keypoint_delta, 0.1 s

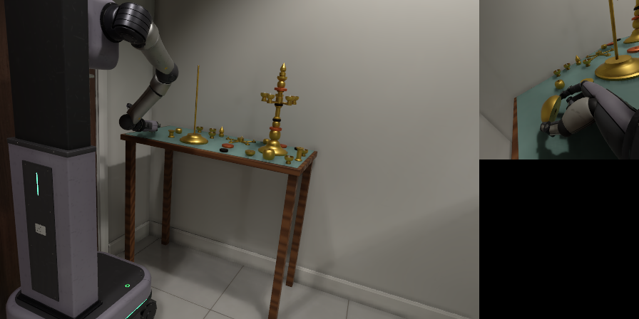R -409 287 1571, -22 31 92, 97 0 23, 34, tips 12 8 104, 13 71 105, 5 38 53, -8 36 47. Base. Camera 1089, 2 25 97, 100 -10 0

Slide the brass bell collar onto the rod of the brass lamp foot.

R500511499514499505486499498t503521497i502480497m500500500r500500500 B500500500
